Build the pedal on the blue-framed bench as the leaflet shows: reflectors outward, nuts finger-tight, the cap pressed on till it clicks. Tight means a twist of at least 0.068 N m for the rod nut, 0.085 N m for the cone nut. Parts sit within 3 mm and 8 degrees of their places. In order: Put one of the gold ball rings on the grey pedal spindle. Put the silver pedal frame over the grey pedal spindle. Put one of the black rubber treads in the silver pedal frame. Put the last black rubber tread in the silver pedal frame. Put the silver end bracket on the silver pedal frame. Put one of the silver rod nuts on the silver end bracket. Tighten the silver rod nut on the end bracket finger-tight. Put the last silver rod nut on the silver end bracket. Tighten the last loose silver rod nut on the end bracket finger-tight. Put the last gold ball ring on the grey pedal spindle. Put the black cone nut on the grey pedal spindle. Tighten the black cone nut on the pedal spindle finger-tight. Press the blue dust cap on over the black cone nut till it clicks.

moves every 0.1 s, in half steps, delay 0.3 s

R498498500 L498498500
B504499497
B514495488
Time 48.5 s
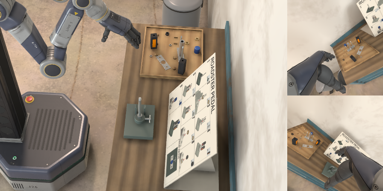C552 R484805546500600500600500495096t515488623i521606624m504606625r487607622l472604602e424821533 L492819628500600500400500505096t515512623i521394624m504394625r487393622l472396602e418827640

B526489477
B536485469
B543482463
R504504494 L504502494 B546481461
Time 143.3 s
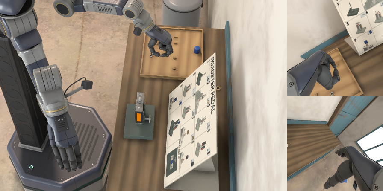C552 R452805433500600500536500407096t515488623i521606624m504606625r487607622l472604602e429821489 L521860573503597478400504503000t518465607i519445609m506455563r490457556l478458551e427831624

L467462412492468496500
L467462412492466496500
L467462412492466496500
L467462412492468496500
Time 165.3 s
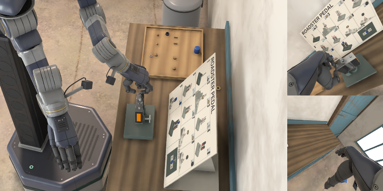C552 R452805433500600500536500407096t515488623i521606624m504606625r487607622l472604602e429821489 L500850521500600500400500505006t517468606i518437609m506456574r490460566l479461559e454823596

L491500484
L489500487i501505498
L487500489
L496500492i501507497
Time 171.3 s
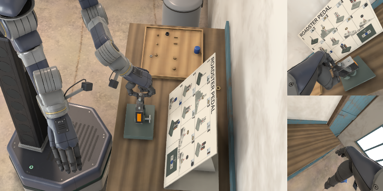C552 R452806432500600501536501407096t515488623i521606624m504606625r487607622l472604602e429821489 L502850518500600500400500506006t517468607i518438608m506456574r490460566l479461559e457822593

hold
L500500500486500501500t500495500i501506500
L502500504474500501500
L500500506482498501500i500506500
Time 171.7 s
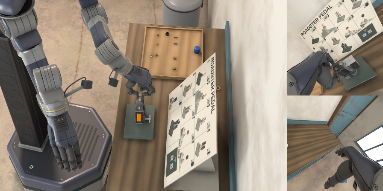C552 R452805433500600500536500407096t515488623i521606624m504606625r487607622l472604602e429821489 L502850519500600500400500506006t517468607i518438608m506456574r490460566l479461559e456822594

L500498504t500503500i500506500
Lt501499498i501504497
Lm500500498r500500499l500500499
Lt501494497i501504497r500500498
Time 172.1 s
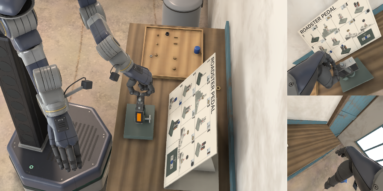C552 R452805433500600500536500407096t515488623i521606624m504606625r487607622l472604602e429821489 L503850519499599488400500505000t517464607i518443609m506456574r490460566l479461559e454824598

Lt500494498m500500497l500500498
Li500506498r500499498
Lt500493497i501506497m500500498r500499498
L498500502t501492496i502507496m500500498l501499499
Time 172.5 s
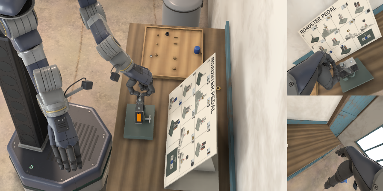C552 R452805433500600500536500407096t515488623i521606624m504606625r487607622l472604602e429821489 L503850518499599488400499505000t518466606i519445608m506456573r490460564l478461558e454824598

Lt501491496i502508496
hold
Lt501490495i501509495m500500499r500500499l500500499
hold
Lt500489494i500510494m500500499r500500498l500500499
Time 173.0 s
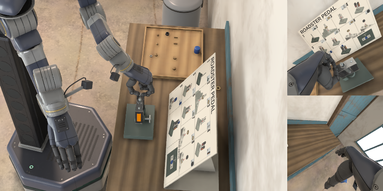C552 R452805433500600500536500407096t515488623i521606624m504606625r487607622l472604602e429821489 L503850519499599488400500505000t518465607i520445608m507456570r490459562l479460556e454824598

hold
L498500502500504500500t501488493i500511493m500500499l500500499
L498500502500514498500
L500500502498526498500t503486492i502512492m500500499
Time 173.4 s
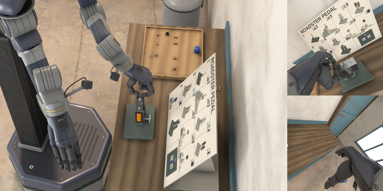C552 R452805433500600500536500407096t515488623i521606624m504606625r487607622l472604602e429821489 L503850519499599488400500505000t517465607i520445608m507456569r490459561l479460555e454824598

L500500502498532500500
L500500502500532500500t502485492i502513492m500500499r500499499l500500499
L500500502500532500500
L500500502500532500500t502484490i503514490m500500499
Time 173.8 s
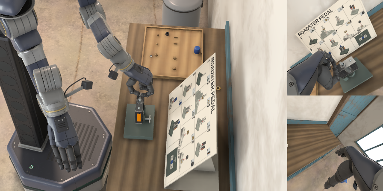C552 R452805433500600500536500407096t515488623i521606624m504606625r487607622l472604602e429821489 L503850518498599488402500519000t518465607i520445608m507456568r490459560l478460555e454825601

L500502502500530500500
L498500502500528500500t502482489i504515489m500500499r500500499l501499499
L498500502500526500500
L500500500500526500500i503517489
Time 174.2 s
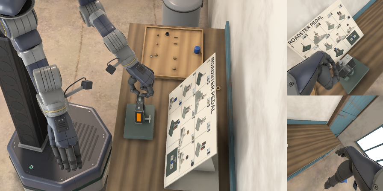C552 R452805433500600500536500407096t515488623i521606624m504606625r487607622l472604602e429821489 L503850518495599489408500539000t518466607i519445608m507456567r490458559l478460554e454826604

L498500502500528500500t501481488m500500499r500500499
L498502502500528500500t501480487i504518488
L498502502500526500500
L498502502500524500500t501479486i504519486m500499499r499499499l500500499
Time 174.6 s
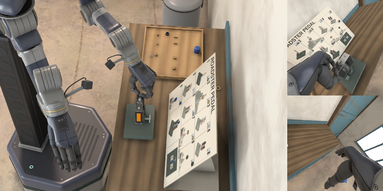C552 R452805433500600500536500407096t515488623i521606624m504606625r487607622l472604602e429821489 L503850518493599490418500557000t519466607i519445608m507456566r490458559l479459553e454826606

L498502502500516500500
Lt501478485
Li505520485m500500499r500500499
Lt501477484
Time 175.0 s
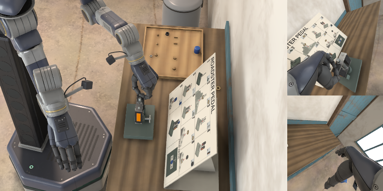C552 R452805433500600500536500407096t515488623i521606624m504606625r487607622l472604602e429821489 L503850518491599492432500573001t519466607i519445609m507455565r490458558l479459552e456826607

Lt501482489i504516489
Lt500493497i501506497
Lt500501500i500499500m500500501r500500501
Lt500502500i500498500
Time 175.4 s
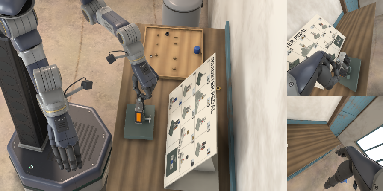C552 R452805433500600500536500407096t515488623i521606624m504606625r487607622l472604602e429821489 L503850518491599492433500574001t519466607i519445609m507455564r490458557l478459552e456826607

Lt500504500i499496500
Lt500505500i499495500
Lt499501500i499494500m500501504r500500502l500502502
Lm500500506r500500504l500502505
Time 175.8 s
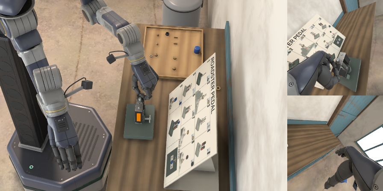C552 R452805433500600500536500407096t515488623i521606624m504606625r487607622l472604602e429821489 L503850518491599492433500574002t519467607i519444608m507455564r490458558l478459552e456826607

Lt499498499i500498499m500500506r500500504
Lt499499499m500500505r500502506
L500496502i500501500m499501504r500502504l501500502
Lm499500502r500501503
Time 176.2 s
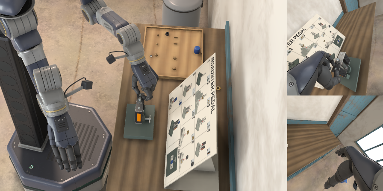C552 R452805433500600500536500407096t515488623i521606624m504606625r487607622l472604602e429821489 L503850518491599492433500574007t519469607i518437608m507456569r490458561l478461555e456826607

L498498502500496500500m500500502l501500502
L498498502500476500500m500500501r500500501
L496498502500456500500
L496500504498446500500l500500501
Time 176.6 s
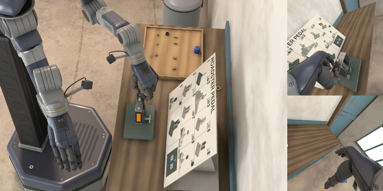C552 R452805433500600500536500407096t515488623i521606624m504606625r487607622l472604602e429821489 L503850518491599492432500573006t518468606i518438608m506456573r490459566l479461558e456826607

L498500504498446498500
L498498504500468498500
L500498502500490500500
hold
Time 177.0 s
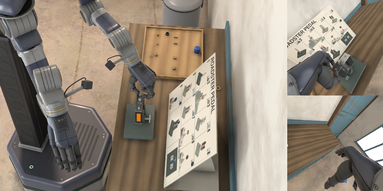C552 R452805433500600500536500407096t515488623i521606624m504606625r487607622l472604602e429821489 L503850518495599489410500543006t518468606i518438608m506457574r490460566l479461559e453826605

hold
L496498504500466500500
L494498504500430500500
L492500502500420500500
